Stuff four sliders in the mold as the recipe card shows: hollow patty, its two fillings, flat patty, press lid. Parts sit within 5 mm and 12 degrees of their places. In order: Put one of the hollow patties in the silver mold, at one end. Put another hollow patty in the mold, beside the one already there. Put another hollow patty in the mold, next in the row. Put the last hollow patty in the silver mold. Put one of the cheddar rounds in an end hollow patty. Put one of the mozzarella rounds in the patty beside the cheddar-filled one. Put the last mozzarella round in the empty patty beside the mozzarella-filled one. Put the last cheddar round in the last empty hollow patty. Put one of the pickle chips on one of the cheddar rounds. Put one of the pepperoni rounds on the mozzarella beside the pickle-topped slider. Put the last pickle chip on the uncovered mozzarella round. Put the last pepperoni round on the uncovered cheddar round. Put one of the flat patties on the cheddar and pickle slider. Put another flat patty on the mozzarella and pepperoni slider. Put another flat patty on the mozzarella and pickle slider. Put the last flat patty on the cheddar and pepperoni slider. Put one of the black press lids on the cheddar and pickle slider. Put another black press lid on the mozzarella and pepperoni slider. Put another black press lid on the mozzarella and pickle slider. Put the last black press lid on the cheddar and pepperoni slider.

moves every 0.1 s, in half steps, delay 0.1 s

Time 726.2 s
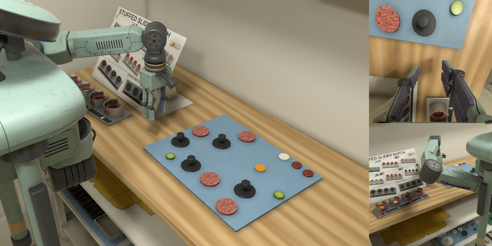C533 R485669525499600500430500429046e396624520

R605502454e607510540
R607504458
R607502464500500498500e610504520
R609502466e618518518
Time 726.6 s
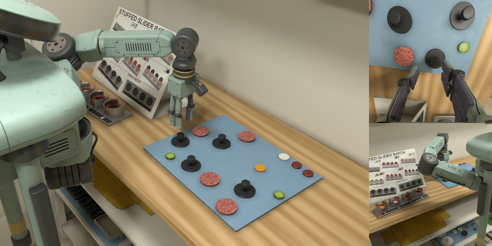C533 R506670515499600500430499429046e418623527

R610504470e616516508
R612504470
R610504470
R610504472
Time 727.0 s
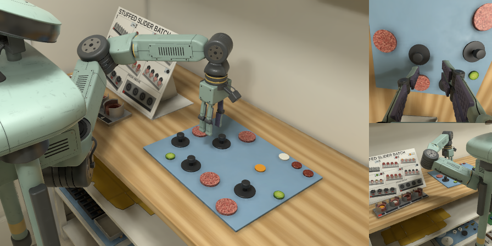C533 R529670508499600499430499429046e443625529

R612504474
R612504472
R610504472
R610504474
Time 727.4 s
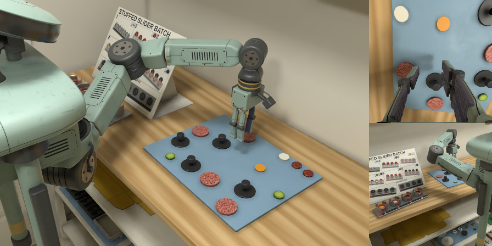C533 R551671502499600499430499429046e466625523

R610508474
R604514476
R580518481
R550516491
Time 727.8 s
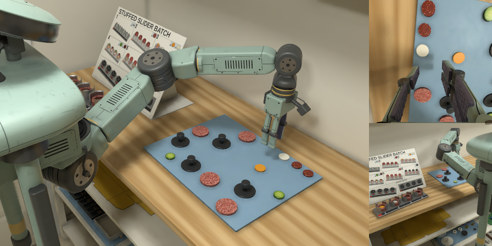C533 R574673496499600499430499429046e487628511

R522508498
hold
hold
hold
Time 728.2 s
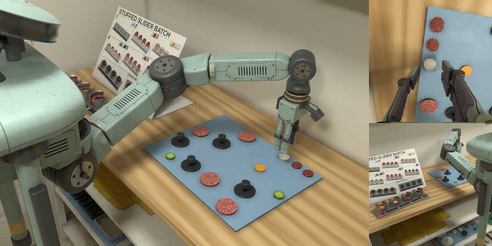C533 R580675494499600500430499429046e493630507

hold
R500500502
R500508502
R500524502
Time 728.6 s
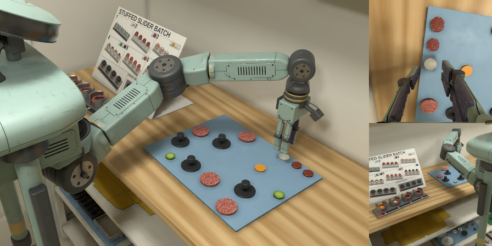C533 R580675494500600500430500429046e492630507

R500538500
R502540500
R500534500
R500524500
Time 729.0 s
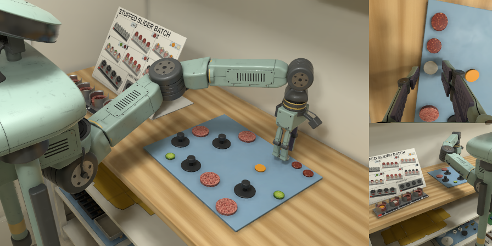C533 R580682494500600500430500429046e492633509

R500516500
R500508500
R500504500
hold
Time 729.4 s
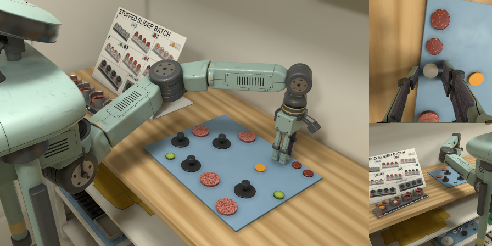C533 R580685494500600500430500429046e492635510

R500500500500500500484
hold
hold
hold
hold
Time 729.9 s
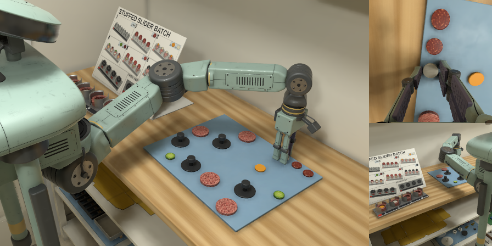C533 R580685494500600500430500429031e492635510

R500500500500500500497
hold
hold
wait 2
R500484500
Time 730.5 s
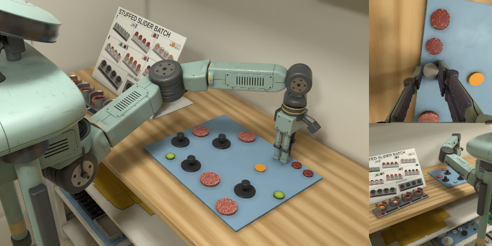C533 R580685494500600500430500429030e492635510

R498462500
R484432504
R466418509
R436432519
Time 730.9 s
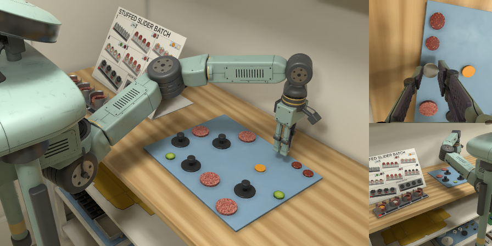C533 R578676495500600500430500429030e491631509

R408464525
R392486532
R392494532
R390498532
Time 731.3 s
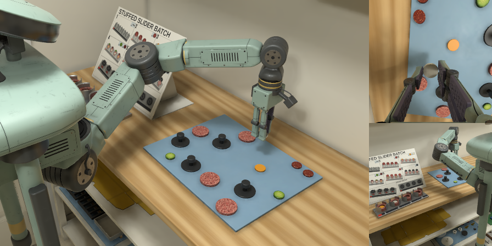C533 R560668500501600500430501429030e476625517

R390500530
R388500532
R390498532
R389498534
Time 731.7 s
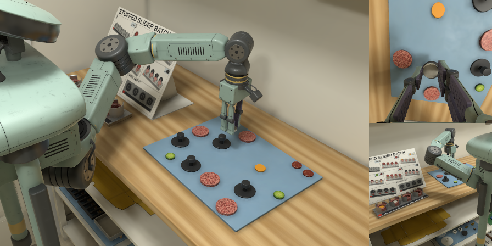C533 R538668507501600501430501429030e454623526

R389498534
R391500536
R393500540
R395500544
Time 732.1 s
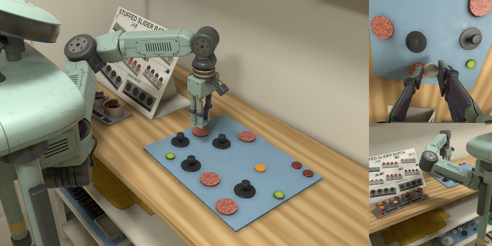C533 R515667514501600500430501429030e431625529

R395500546
R399500548
R399502554
R401502558e405506467
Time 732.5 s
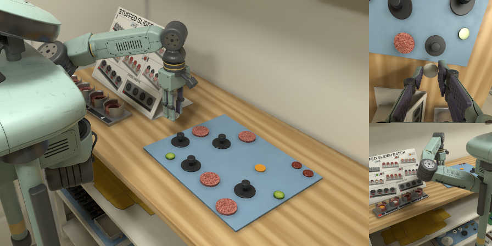C533 R494667523501600500430501429030e409629528

R401502560e407492455
R405502559e419500459
R409504563e429514465
R409504567e437496457
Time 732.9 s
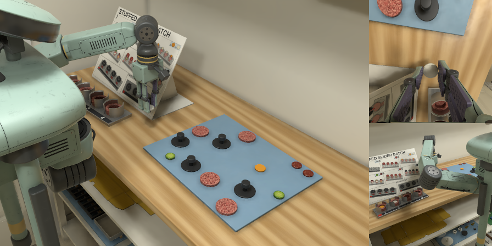C533 R474668535501600500430500429030e390631520

R407504567e441494455
R409500565
R409502567e457500465
R409504567e463488461
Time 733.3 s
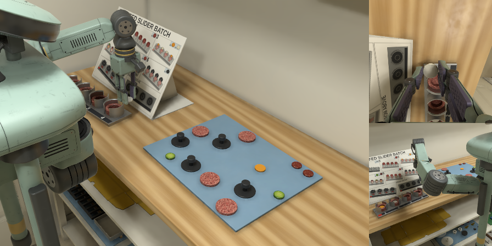C533 R455668549501600499430500429030e378632512

R409504565e470494468
R409508565e474510478
R415514561
R435516549
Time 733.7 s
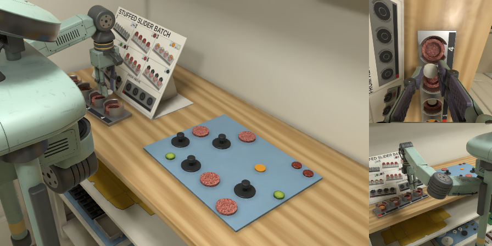C533 R437670563501600499430500429030e372632506

R460514529
R482510514
hold
hold
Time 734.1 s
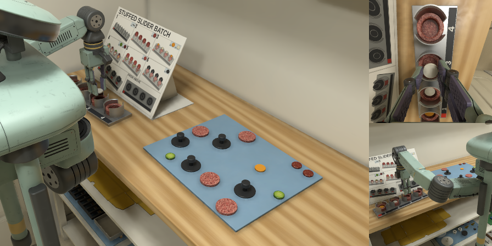C533 R429672569500600499430500429030e369635505

hold
hold
R502506500
R502512500
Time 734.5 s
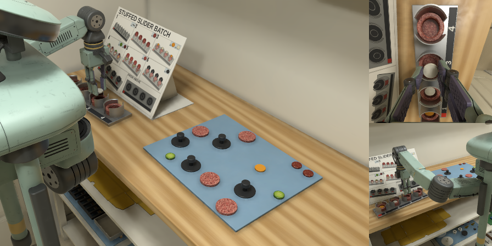C533 R429672569500600500430500429030e369635505

R500516500
R500514500
R500510500
R500506500500500500516
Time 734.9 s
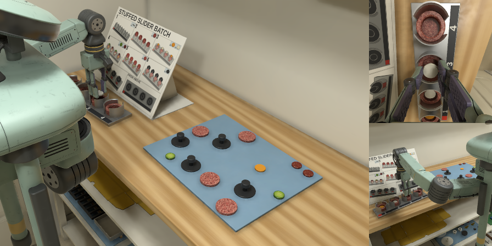C533 R429675569500600500430500429030e369636505

hold
hold
hold
hold
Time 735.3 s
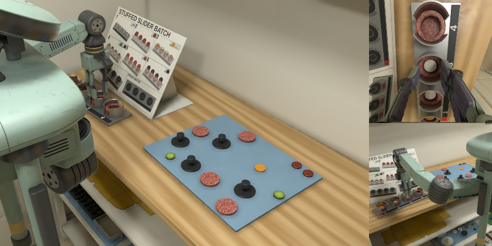C533 R429675569500600500430500429045e369636505

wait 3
R506484496
R514470488
R541468465
R569480445
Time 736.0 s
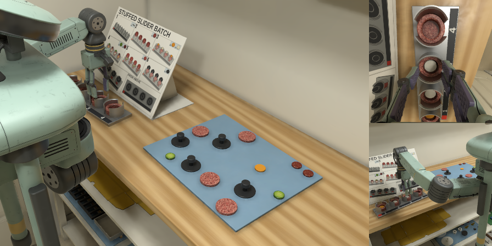C533 R431672568500600500430500429046e369635505

R587490431
R589496429
R589498429
R591500427
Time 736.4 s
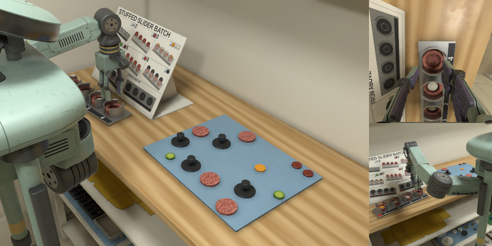C533 R446669555500600500430500429046e373631507

R589500429e536474519
R589498429
R591498427e553490535
R591500429e559506545
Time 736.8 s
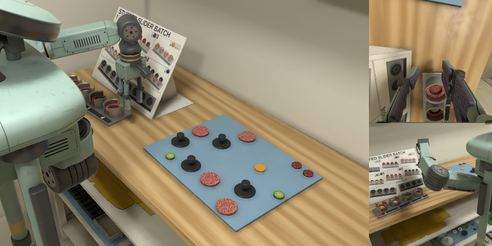C533 R465669540499600500430500429046e381625511

R593502431e569496543
R591500435e573480533
R593500435e580478531
R595502437e591502541
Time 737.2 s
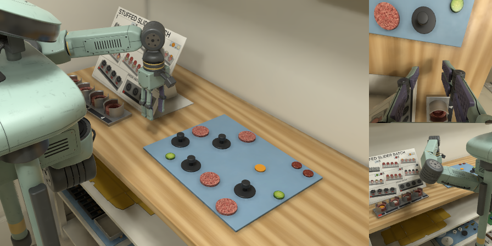C533 R483669525499600500430500429046e395623519

R595502439e599506538
R597502439e607512536
R597502441e610512528
R599504442e612506518
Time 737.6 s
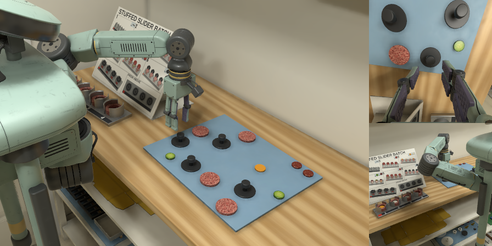C533 R503670512499600500430500429046e415623527

R601506444
R601504444
R603504444e618514496
R603504446e616524492
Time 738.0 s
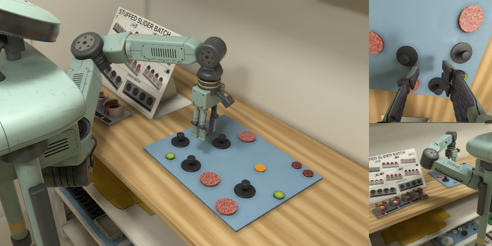C533 R523671501499600500430499429046e439622528

R599506448e610514480
R601506446
R601510446
R595516451
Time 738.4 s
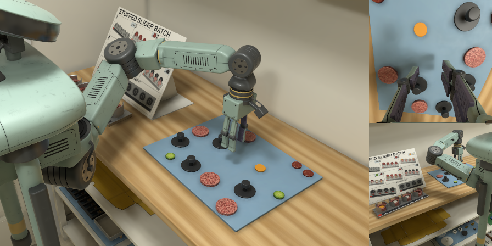C533 R544671489499600500430499429046e463625524

R571516463
R546514477
R520508492
R506504500
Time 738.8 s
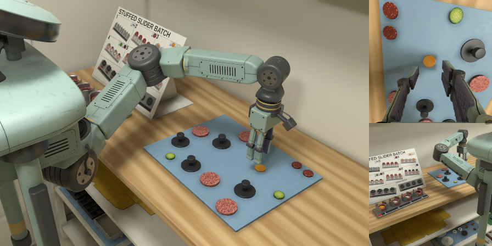C533 R559675481499600500430499429046e478627517

hold
hold
R500516500
R500532500
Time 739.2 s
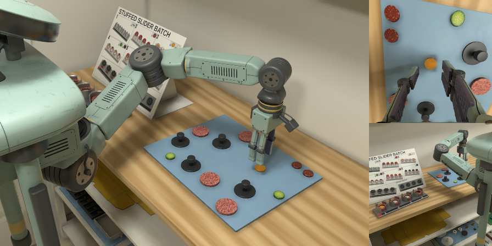C533 R560675481500600500430500429046e478627517

R500542500
R500536500
R500528500
R500520500
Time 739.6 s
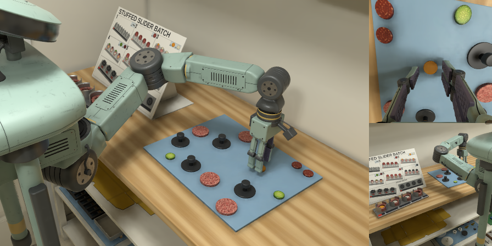C533 R560682481500600500430500429046e479630518

R500512500
R500506500
hold
hold
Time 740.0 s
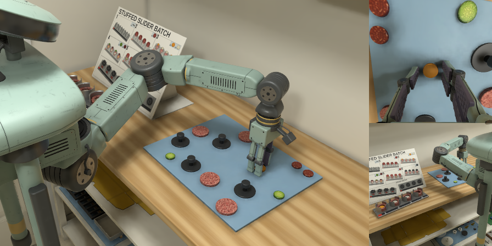C533 R560685481500600500430500429046e479631519

R500500500500500500490
R500500500500500500483
hold
hold
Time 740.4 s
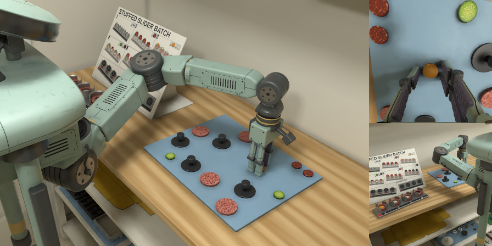C533 R560685481500600500430500429039e479631519

hold
R500500500500500500497
hold
hold
R500484500
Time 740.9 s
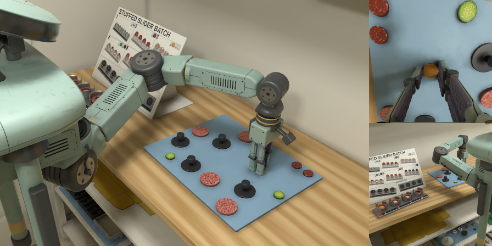C533 R560685481500600500430500429030e479631519

R498462502
R486432508
R468418520
R441434537
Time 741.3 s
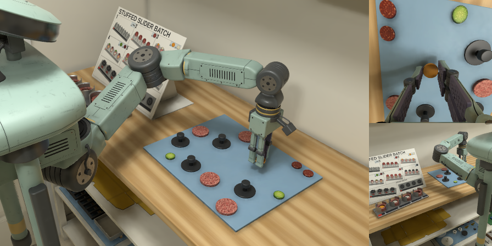C533 R558676482500600500430500429030e477628518

R419466551
R407490559
R401498564
R401502562
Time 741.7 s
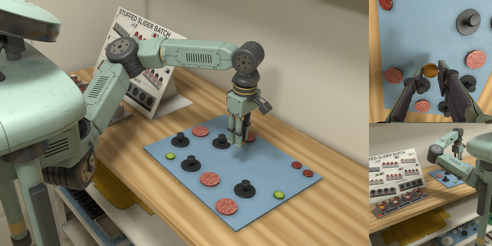C533 R542669492501600500430501429030e462624524

R401502562
R403502559
R401502562
R403502561
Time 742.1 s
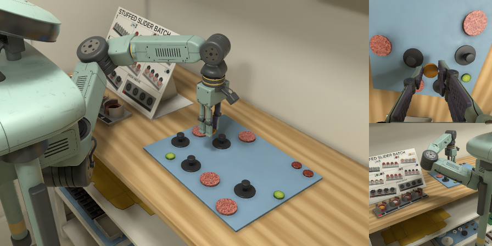C533 R522669505501600500430501429030e440626530

R403502561
R403502561
R405500559
R401502562e394498472
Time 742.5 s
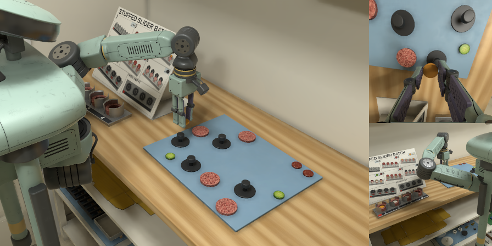C533 R502669517501600500430500429030e418631530

R403500561e397492464
R401500562e403500461
R403500561e411496455
R403502561e417496453
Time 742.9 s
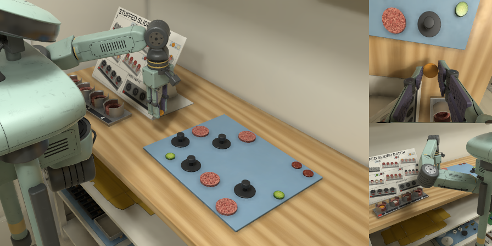C533 R482669530501600500430500429030e397632524

R403500559e425504455
R403500559e431494449
R405500561e441492451
R403504561
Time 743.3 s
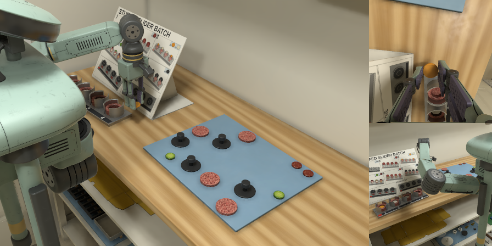C533 R462669543501600500430500429030e381632515

R409512557e455508463
R431516543e467490464
R458512527e482488476
R482508512e492494488
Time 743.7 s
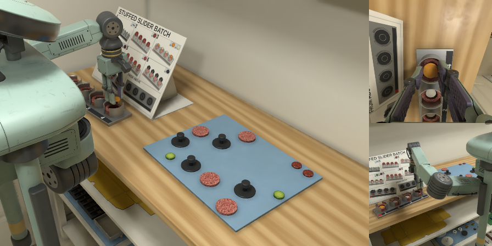C533 R446671553500600499430500429030e372632506

hold
hold
hold
hold
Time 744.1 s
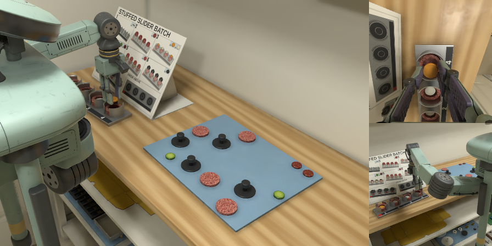C533 R444672554500600500430500429030e371631505

R500506500
R500514502
R500516502
R500514500
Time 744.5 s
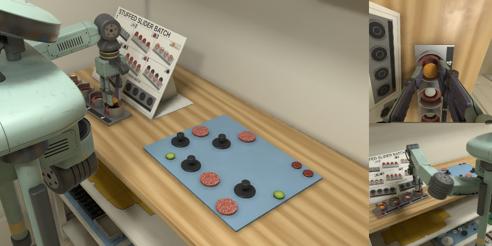C533 R444674554500600500430500429030e371632505

R500510500
R500506500500500500516
hold
hold
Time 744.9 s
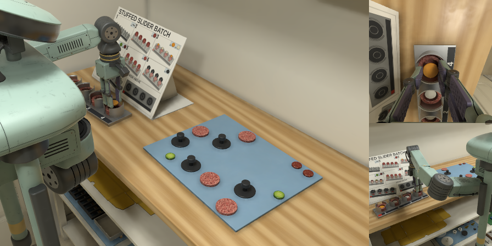C533 R444675554500600500430500429034e371633505

hold
hold
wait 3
R502486496
R510474488
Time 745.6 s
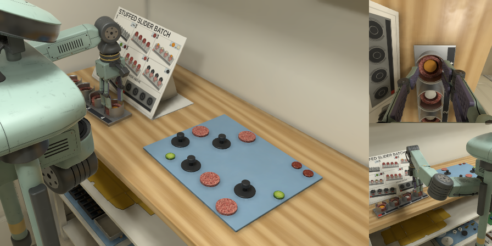C533 R444675554500600500430500429046e371633505

R531472464
R553480437
R563492423
R567498419
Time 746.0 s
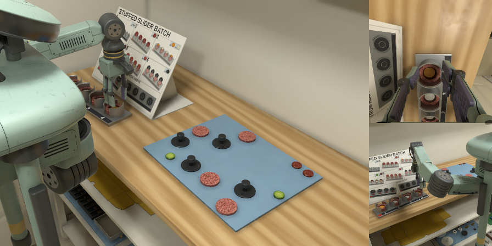C533 R450671547500600500430500429046e372629505

R567504419
R567504419
R567504421e536498531
R567502419e545500537
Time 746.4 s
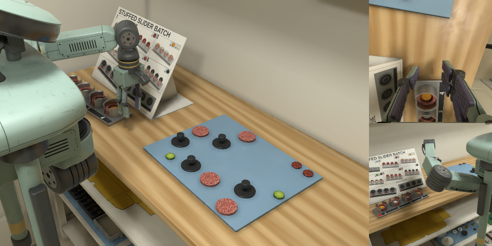C533 R464671530500600501430500429046e378625508

R569504419e551494537
R567504419e561502543
R567502421e567500543
R567504421e577502545
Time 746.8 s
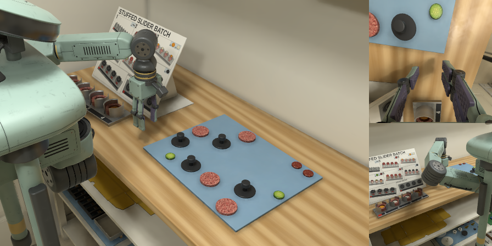C533 R477671514499600501430500429046e388624516

R567508421e585502543
R563514423e585498535
R547518443e568506527
R527514466e546522525
